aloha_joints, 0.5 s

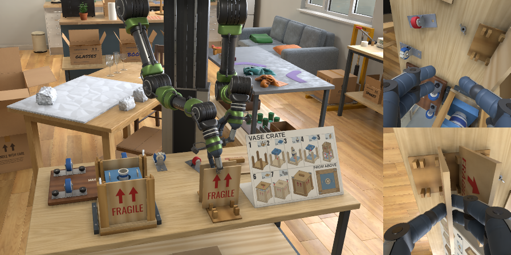R joints -42 28 67 -2 -58 -156, 525 216 188, -16 16 -98, -91 -40 8, 0, tips 0 -7 144, 12 10 146, -12 10 146. L joints 12 -10 128 7 -97 -152, 382 218 259, -19 -43 -88, 80 45 -39, 31, tips 0 24 145, 12 -23 147, -12 -23 146. Torso joints 830. Base. Camera 1874 274 952, -91 -11 -40, -13 99 2
[0.209, -0.176, 2.241, 0.117, -1.697, -2.647, 0.24, 0.000, 0.024, 0.145, 0.012, -0.023, 0.147, -0.012, -0.023, 0.146, -0.734, 0.493, 1.167, -0.040, -1.014, -2.727, 0.00, 0.000, -0.007, 0.144, 0.012, 0.010, 0.146, -0.012, 0.010, 0.146, 0.830, 0.000, 0.000, 0.000]

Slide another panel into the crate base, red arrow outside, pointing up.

[0.208, -0.177, 2.241, 0.116, -1.697, -2.647, 0.24, 0.000, 0.025, 0.145, 0.012, -0.023, 0.147, -0.012, -0.023, 0.146, -0.667, 0.443, 1.558, -0.131, -1.364, -2.580, 0.00, 0.000, 0.016, 0.130, 0.012, -0.007, 0.137, -0.012, -0.009, 0.137, 0.830, 0.000, 0.000, 0.000]
